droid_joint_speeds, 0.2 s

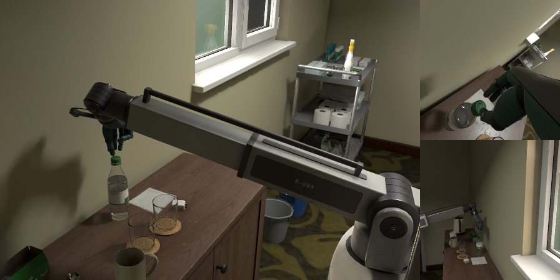R joints -10 102 294 -37 -95 77, 844 37 247, 1 0 -100, 31 -95 0, 21, tips 15 29 122, 24 65 123, 6 66 123, -9 31 78, -18 32 70. Torso joints 583. Camera 32 942 806, 43 -81 -40, -88 -48 3

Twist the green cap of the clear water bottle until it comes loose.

[-0.01, -0.02, 0.056, -0.05, -0.32, 0.40, 0.77, 0.000, 0.000, 0.000, 0.000, 0.005, -0.001, 0.000, 0.000, 0.000, 0.000, 0.000, 0.000, 0.000, 0.000, 0.000, 0.000]
